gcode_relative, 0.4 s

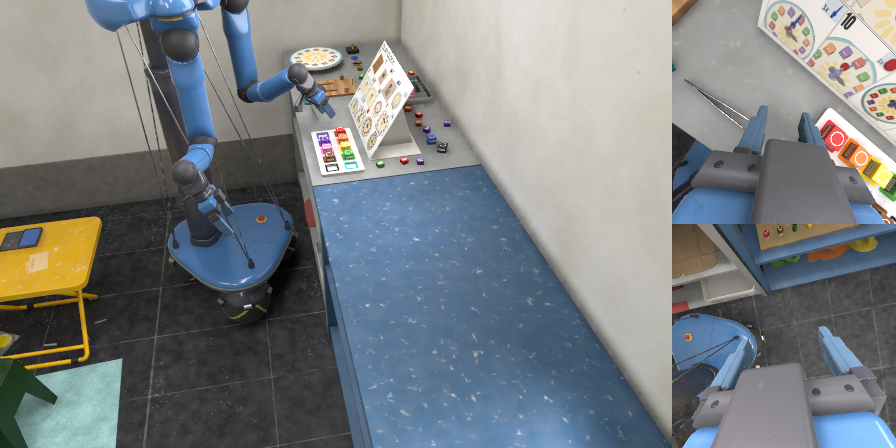R 259 -464 773, 40 16 -90, 38 -93 0, 94. L 421 172 841, 35 39 -85, 79 -61 4, 46. Base. Camera 972 -1713 1884, -21 74 -63, 97 24 -4

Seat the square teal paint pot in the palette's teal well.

T2 G91 G1 X-49.8 Y68.2 Z0.5 A0.5 B-2.6 C15.6 S45.9
